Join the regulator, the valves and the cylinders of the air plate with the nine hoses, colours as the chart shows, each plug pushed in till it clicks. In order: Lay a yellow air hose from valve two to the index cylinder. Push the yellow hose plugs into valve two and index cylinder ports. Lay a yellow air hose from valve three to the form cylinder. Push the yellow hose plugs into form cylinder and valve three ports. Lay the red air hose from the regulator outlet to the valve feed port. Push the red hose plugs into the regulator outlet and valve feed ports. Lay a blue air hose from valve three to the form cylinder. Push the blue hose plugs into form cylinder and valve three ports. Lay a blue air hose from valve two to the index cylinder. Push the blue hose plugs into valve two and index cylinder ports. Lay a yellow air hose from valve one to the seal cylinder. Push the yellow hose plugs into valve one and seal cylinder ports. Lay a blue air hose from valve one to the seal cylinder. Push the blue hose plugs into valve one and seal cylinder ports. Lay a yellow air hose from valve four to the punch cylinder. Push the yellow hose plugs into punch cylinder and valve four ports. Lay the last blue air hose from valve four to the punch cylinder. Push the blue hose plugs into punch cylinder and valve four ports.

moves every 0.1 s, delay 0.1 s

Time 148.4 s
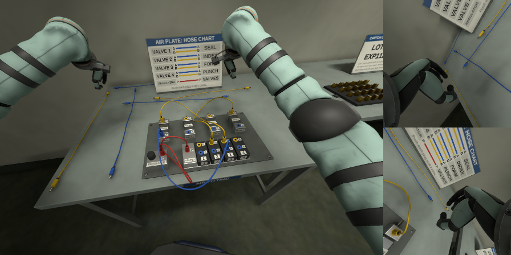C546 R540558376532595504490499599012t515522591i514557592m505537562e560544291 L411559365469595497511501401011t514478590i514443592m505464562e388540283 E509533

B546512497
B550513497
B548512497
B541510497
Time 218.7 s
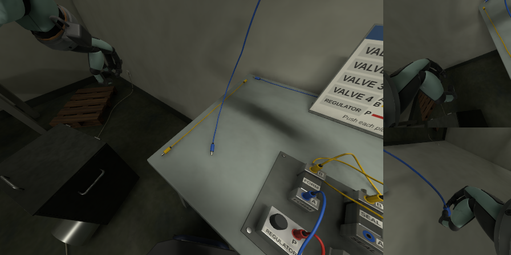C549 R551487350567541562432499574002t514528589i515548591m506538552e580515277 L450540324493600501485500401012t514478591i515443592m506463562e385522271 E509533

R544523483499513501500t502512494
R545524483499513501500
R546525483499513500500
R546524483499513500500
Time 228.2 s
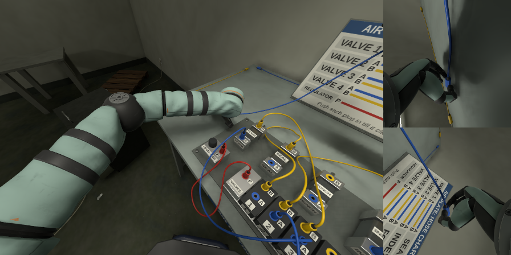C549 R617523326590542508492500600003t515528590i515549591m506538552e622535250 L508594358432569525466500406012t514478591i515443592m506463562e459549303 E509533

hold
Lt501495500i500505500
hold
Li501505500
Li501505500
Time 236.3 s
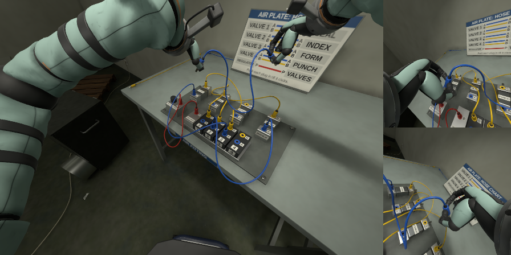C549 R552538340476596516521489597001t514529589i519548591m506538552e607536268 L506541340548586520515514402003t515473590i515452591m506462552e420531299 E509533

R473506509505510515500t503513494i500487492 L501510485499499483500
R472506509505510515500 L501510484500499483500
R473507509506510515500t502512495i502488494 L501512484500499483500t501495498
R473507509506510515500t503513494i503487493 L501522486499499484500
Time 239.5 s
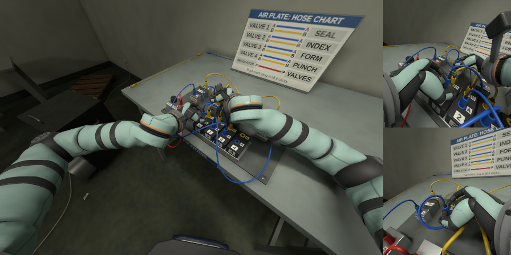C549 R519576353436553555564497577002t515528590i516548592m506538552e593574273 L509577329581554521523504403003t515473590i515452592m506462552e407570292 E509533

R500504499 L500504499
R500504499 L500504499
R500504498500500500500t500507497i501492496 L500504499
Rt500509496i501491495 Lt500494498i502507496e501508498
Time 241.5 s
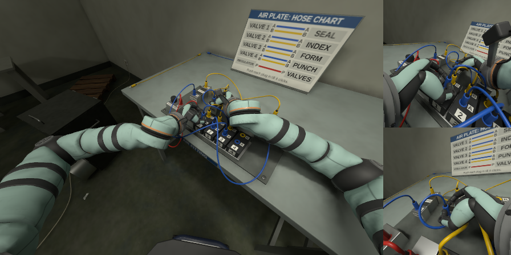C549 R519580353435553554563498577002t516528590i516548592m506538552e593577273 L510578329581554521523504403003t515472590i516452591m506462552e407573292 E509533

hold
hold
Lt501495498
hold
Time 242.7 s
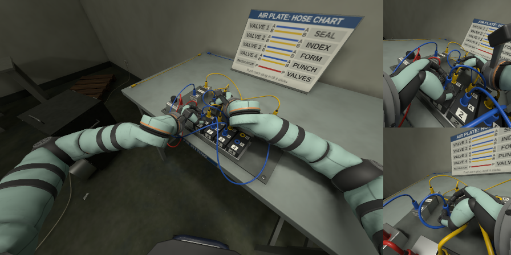C549 R519580354435554554563498578002t516528590i516548591m506538552e593577273 L509580329583553519523499403003t515473590i516452591m506462552e406573291 E509533

Lt500494498i501506496
Lt500492497i501508495
Lt500491496i501509494
Lt501490496i502510494
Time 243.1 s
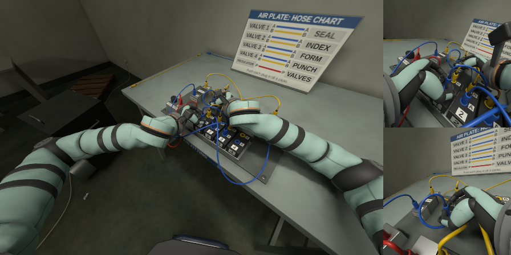C549 R519580354435554554563498578002t516528590i516548591m506538552e593577273 L509580329583553519523499403003t515473590i515452591m506462552e407573291 E509533

L500500499t501489495i502511493
Lt501487495i503512492
hold
hold
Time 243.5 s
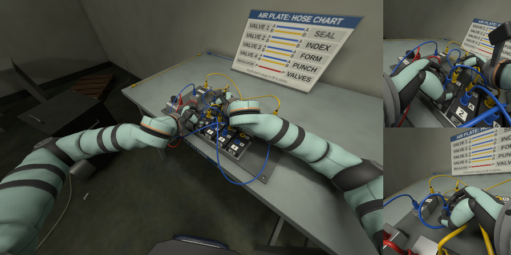C549 R519580354435554554563498578002t516528590i516548591m506538552e593577273 L509580329583553519523499403003t515472590i516452591m506462552e406573291 E509533

hold
hold
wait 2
L501502500
L501505500
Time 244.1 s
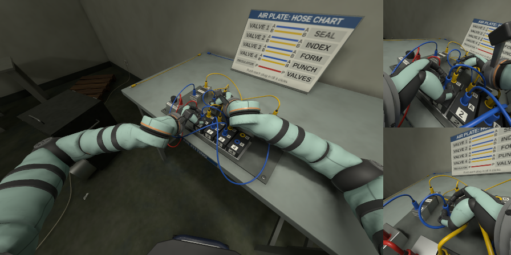C549 R519580354435554554563498577002t516528590i516548591m506538552e593577273 L509580329583553519523499403003t515472590i515452591m506462552e406573291 E509533

L501506500
L501506500
hold
hold
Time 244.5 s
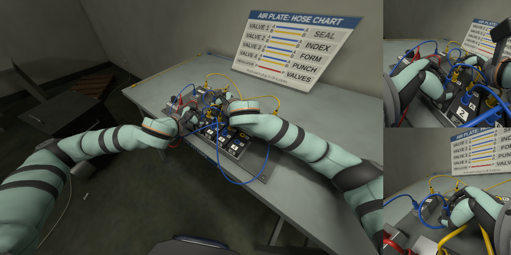C549 R519580354435554554563498577002t516528590i516548591m506538552e593577273 L509581330583553519523500403002t515472590i515452591m506462552e407575291 E509533

L501505501
hold
hold
R500502500t500512494i502488493m500500501 L501503501t500494497i501507496
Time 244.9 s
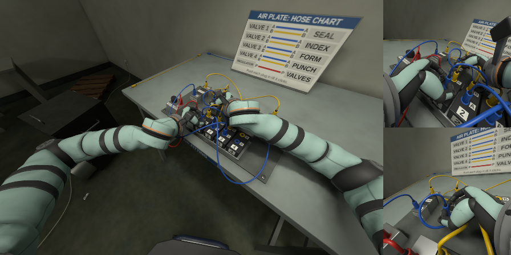C549 R519581354435554554563498578002t516528590i516548591m506538552e593577273 L509581330583553520523501403002t515472590i515452591m506462552e407575291 E509533

R500500500t499507497i501494496m500499504 L501501501t499500500i500501500
Rt498500500i499502500m500498507 Lt500501500i500499500
R500499500t498497501i499505500m500500505 L501500501t500501500i500498500
R500497500i499505500m499500505 L501497500498500501500t500502500i500497500e501492503
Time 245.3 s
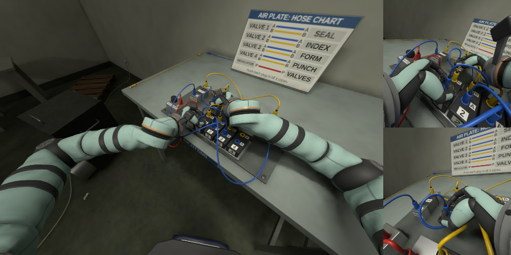C549 R519580354435554554563498577003t516528590i515550591m506536558e593577273 L509581330582553520523500403004t515474590i515452592m506462552e407575291 E509533

R500493500i499504500m499501504 L501493500498500503500i500497500
R500490499t499499500i500501500m500500502 L501489500499501503500i499497500
R500489498m500500502 L501488499499501503500t500501500i499497500
R500490498m500500501 L500489498499501503500
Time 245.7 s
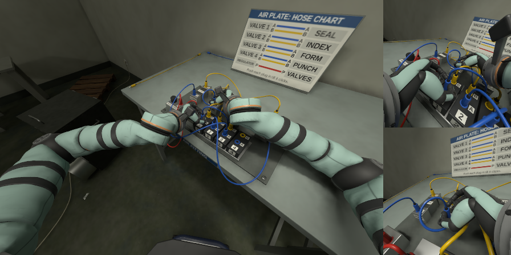C549 R519578353435553555563497577008t514525591i515554591m505537562e593576273 L509578329581556519523499403008t515476591i515449591m506462552e407571292 E509533

R500492498 L500491498
Rt501501500 L500494499500500501500t500498500i500498500m500501504
R500498499 Li500499500m500502506
Lm500501507
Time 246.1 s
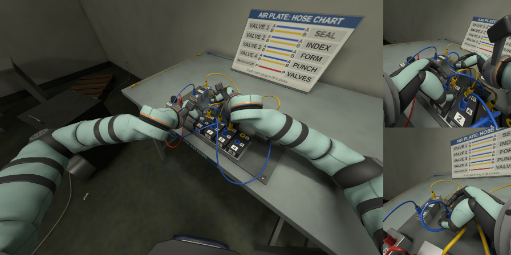C549 R519575353435553555563497577007t514525591i515554591m505536562e593575273 L509576329579558518523499403008t515476590i515447591m506463555e408567293 E509533

Lm500500505
R500499499 Lm500500504
hold
hold
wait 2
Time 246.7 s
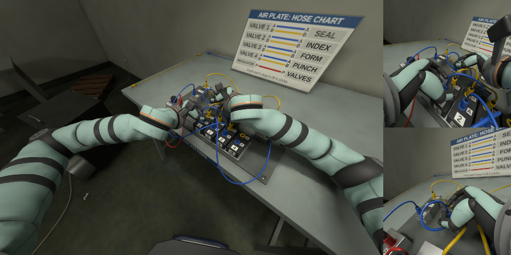C549 R519575353435553555563497577007t515526591i515554591m505536562e593575273 L509576329579559518523499403007t515474590i515446591m506464562e408567293 E509533

R500500499
hold
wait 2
R501499497t500504500i501495500 L500499498t499496500i500505500
R501499496 L499500497
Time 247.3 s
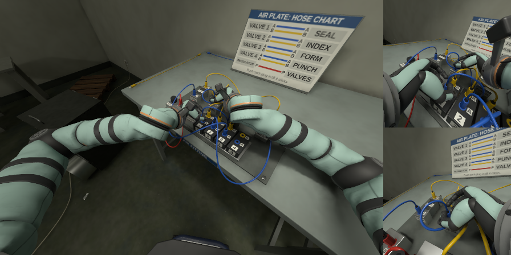C549 R519576353435553555563497577006t515526591i515553591m505536562e593575273 L509576329579559518523499403006t515474590i515447591m506464562e408567293 E509533

Ri500495500 L499500497t500497500i501505500
Rt500502500i500495500 L499499498t500498500i500505500
Rt500502500i500495500 Lt500498500i500505500
Rt500503500i501495500 Lt500497500i501505500
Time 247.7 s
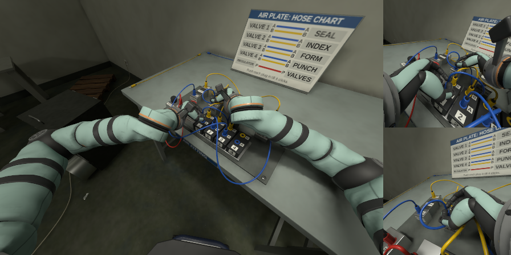C549 R519576353435553555564497577000t515530591i515547592m505536562e593576273 L508576329579559518523499403000t514470591i515453592m506464562e407568293 E509533

Rt500504500i501495500 Lt500501500i500501500
Rt500501499i500498499 Lt501497498i501504498
R500501499t500505497i501495497m500500498 L501500499t501493497i501507496m500500498
R499502500t500508495i501492495m500500497 L502502499t501491496i502509495m500500497
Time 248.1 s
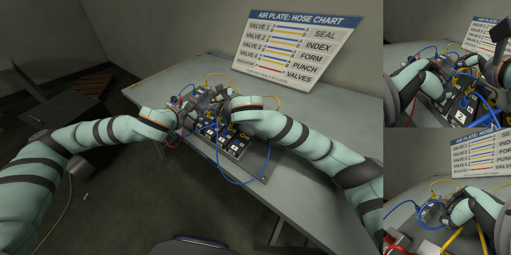C549 R519576353435553555563497577000t515530591i516545593m505536562e593576273 L508576329579559518523499403000t515470591i516455592m506464562e407568293 E509533

R499504500t500509495 L502504499
R500507500i502491495m500500497e500500500 L501506500m500500497
R500509501 L501508501
R500510502m500500497 L501510501m500500497
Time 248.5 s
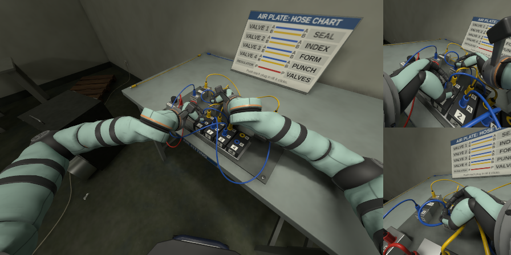C549 R519577354435553555563497577000t516531590i516545592m505537559e593576274 L509577330579558518523500403000t515470591i516455592m506464558e408569294 E509533

R500512503t500508497 L501512502
R500514503 L502513502
R500512503m500500498 L501512502i501508496m500500497
R501514502 L501514502
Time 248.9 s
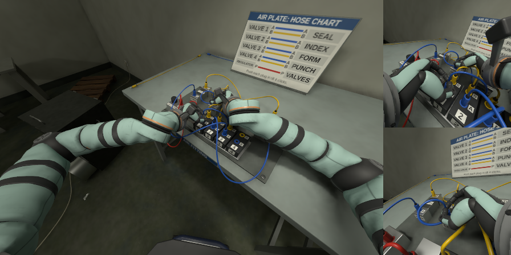C549 R519579355435552556563496577000t516531589i516544591m505537556e593577274 L509579331579558519523500403000t516470590i516455591m506464556e408571294 E509533

R501514503
Rm500501498
Lm500499499
R501514502
hold
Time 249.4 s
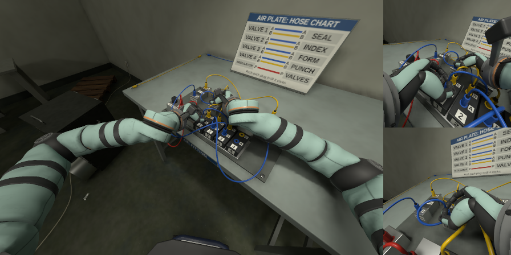C549 R519579356435552556563496577000t516531589i516544591m505538553e593577276 L509579332579558519523501403000t516470590i516455590m506463553e408571295 E509533

hold
R501505502t499507498i501493497 L501505502t499493498i501506498m500500501
R501498502t499502499i500500499m500499503 L501498501t499498499i500500499m500500504
R500497502t498496501i499507501m500500506 L501497501t498503501i498493501m500500505
R501496500t498494501i498510501m500499508 L500496500t498505501i498490501m499502507
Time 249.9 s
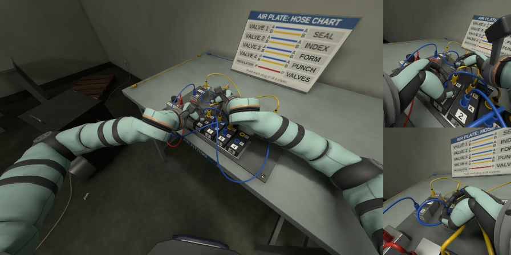C549 R519578355435553555563497577000t516531589i517544591m505537554e593576275 L509578330579559518523499403000t516470590i517456591m506463554e408570294 E509533

R507492492t498495501i498509501 L492492496t498505501m499501506
R513486484t499496501i499504500e515493493 L483486492e483485494
R515475481t500499500e518486494 L480475491i499498500m500499502
R516466483500499499500t500497500i500503500m500500501 L480465492500500501500t500503500i499497500
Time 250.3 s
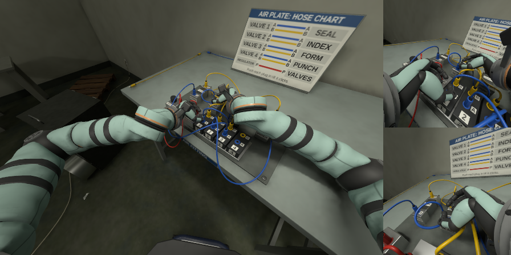C549 R522575351436553555564497577008t514525590i515554592m505536562e596575271 L505575328579559518523499403008t514475590i515446592m505464561e404566291 E509533

R524465487499497495500 L478461496500502506500
R533469490498495491500 L478462499499504510500
R537480492498493488500 L480470502499505514500
R538489494498491486500 L482477503499505516500
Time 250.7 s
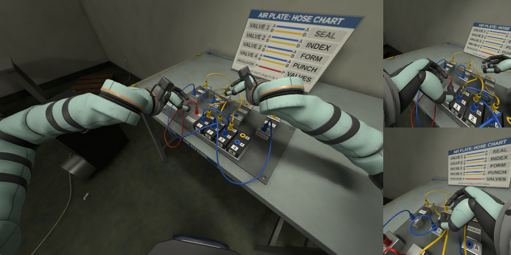C549 R533561345437558552560493580012t514522590i515557592m505536562e606565268 L496560327575564516520501402012t514478590i514443592m505463562e397551289 E509533

R538493496498491484500 L484481504499505517500
R537494497498491484500 L484482504500506517500
R537494497497491485500 L484482503500506517500
R537494496497491485500 L483482503499505517500
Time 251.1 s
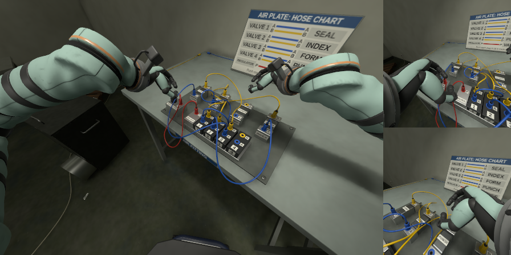C549 R549558343446573542546484587012t514522590i515557592m505536562e616555259 L488551328557581510511504401012t514478590i514443592m505463562e395539287 E509533

R537494495498491484500 L484482504499505517500
R537495496498492484500 L484483504499506516500
R537494496498492484500 L484483503499506516500
R536494496498491484500 L484483503500505517500
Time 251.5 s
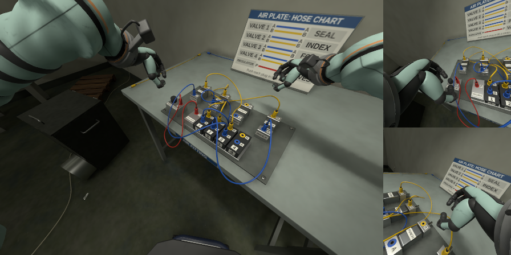C549 R566556341460585533530478593012t514522590i515557592m505536562e623549251 L480544330536593505502504400012t514478590i514443592m505463562e396531287 E509533

R536494496498491485500 L484482503500505517500
R536495496497491485500 L485482503499506517500
R536495496497491484500 L485484503499506516500
R536494496498491484500 L486486503500504514500
